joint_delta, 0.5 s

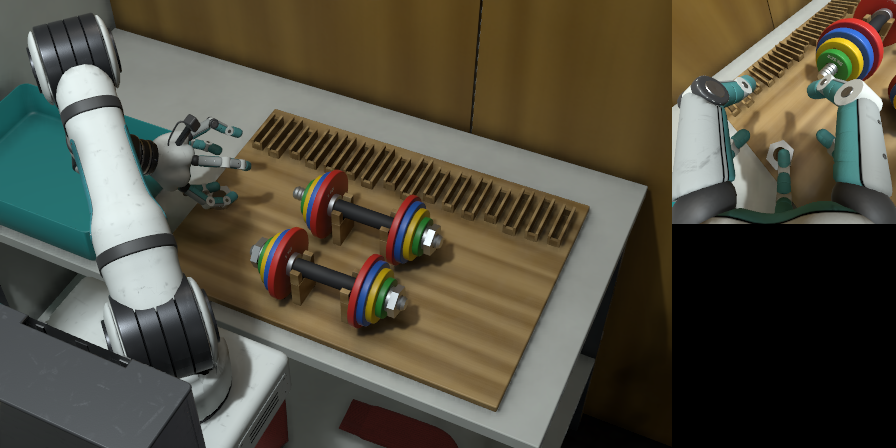R joints -48 52 100 -77 61 -55, 580 259 121, 67 -53 -51, -61 -1 -79, 97, tips 0 -63 147, 52 -17 146, 31 43 147, -32 44 147, -53 -17 147. Torso joints 737. Base. Camera -482 -537 1354, 60 33 -73, 45 -89 -3

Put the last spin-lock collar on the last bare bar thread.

R505533482409468738505t500503499i504499500m504504500r497504500l497499500
